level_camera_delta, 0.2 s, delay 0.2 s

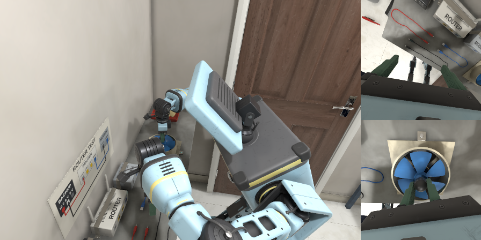R -62 852 1034, 1 100 0, -10 0 99, 30. L -69 683 515, 0 100 0, -20 0 98, 110. Base. Camera 946, 3 57 82, 100 -5 0

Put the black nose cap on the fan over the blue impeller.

R501502500500607499490 L500500500 B500500500
